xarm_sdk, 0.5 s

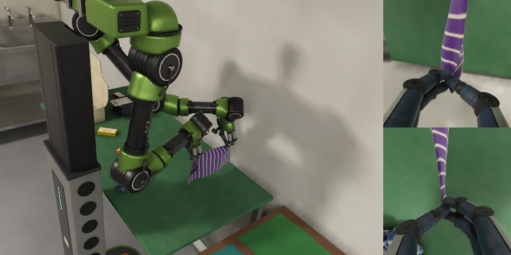R 372 -103 179, 21 0 -98, -1 -100 0, 0, tips 0 -4 143, 12 3 145, -12 -2 145. L 573 -105 179, 21 -10 -97, 1 100 -10, 0, tips 0 7 145, 12 -2 147, -12 -4 146. Base. Camera -432 -1029 1071, 55 65 -52, 80 -60 9
right.set_servo_cartesian([371.6, -103.2, 179.3, -179.9, -12.1, -0.7])
right.set_gripper_position(0)
right.move_thumb(0.0, -3.8, 142.9)
right.move_index(11.5, 2.6, 145.3)
right.move_middle(-11.5, -2.2, 144.7)
left.set_servo_cartesian([572.6, -104.7, 179.5, -174.4, 12.1, -179.4])
left.set_gripper_position(0)
left.move_thumb(0.0, 7.1, 145.1)
left.move_index(11.5, -1.5, 146.8)
left.move_middle(-11.5, -4.5, 145.8)
base.move(0.0, 0.0, 0.0)

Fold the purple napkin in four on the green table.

right.set_servo_cartesian([372.9, -103.0, 178.9, -179.9, -12.1, -0.7])
right.set_gripper_position(1)
right.move_thumb(0.0, 19.4, 128.1)
right.move_index(11.5, -17.5, 133.5)
right.move_middle(-11.5, -20.0, 133.7)
left.set_servo_cartesian([574.3, -104.3, 178.6, -174.4, 12.1, -179.4])
left.move_thumb(0.0, -6.4, 138.9)
left.move_index(11.5, 10.6, 140.8)
left.move_middle(-11.5, 5.5, 141.5)
base.move(-37.1, -1.3, -0.1)
